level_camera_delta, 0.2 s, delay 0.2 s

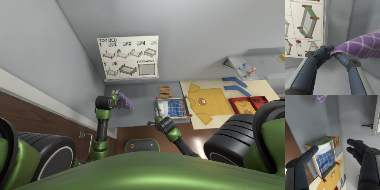R 106 769 242, -10 64 76, 3 -76 65, 74, tips 0 -46 146, 12 45 147, -12 45 147. L -184 668 385, 7 47 88, 3 88 -47, 0, tips 0 5 146, 12 -4 147, -12 -6 147. Base. Camera 1063, 0 88 47, 100 0 0

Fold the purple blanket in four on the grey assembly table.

R500500500500500500501t500500500i500500500m500500500 L500500500t500482491i500515492m500514494
